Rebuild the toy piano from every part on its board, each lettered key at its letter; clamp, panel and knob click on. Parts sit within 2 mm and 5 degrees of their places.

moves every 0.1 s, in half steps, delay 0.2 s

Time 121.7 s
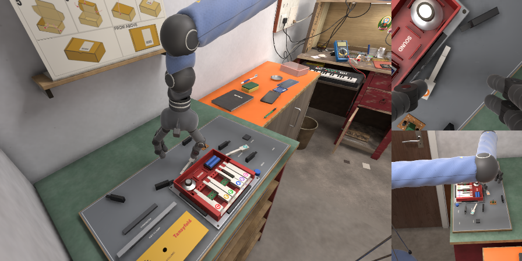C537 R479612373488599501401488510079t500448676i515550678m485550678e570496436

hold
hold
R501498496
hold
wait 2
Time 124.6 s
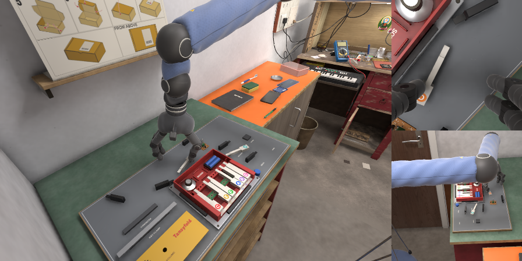C537 R475616376489599501401489510082t500446677i515550678m485550678e569498435

R475498514
R484498509
Rt500502500
R503494496
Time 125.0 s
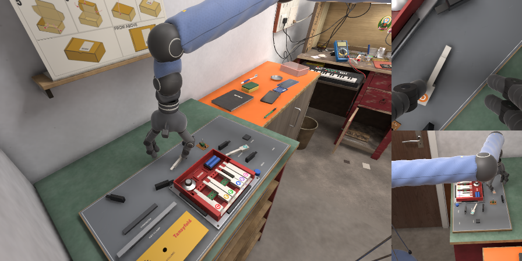C537 R470617379489599501401489510080t500448676i515550678m485550678e567499433

R505490495
R505480495
R503472496t500499500e502484502
R502468498
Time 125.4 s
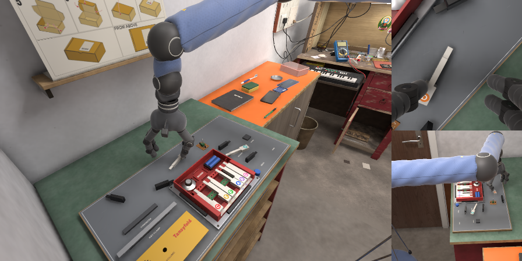C537 R470616379488599501401488510078t500449676i515550678m485550678e567499433

R500470498
R502482498
R500490498
hold
